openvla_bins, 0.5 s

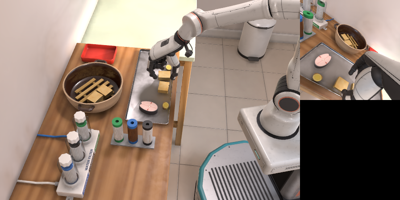R 59 -104 1387, 10 68 73, -98 -6 19, 33, tips 21 29 176, 22 105 178, 9 61 106, -14 57 94, -30 56 85. Base. Camera 1048, 1 -67 -74

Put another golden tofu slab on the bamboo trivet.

131 138 141 128 128 126 62 128 128 128 128 128 128 128 128 128 128 128 128 128 128 128 128 128 128
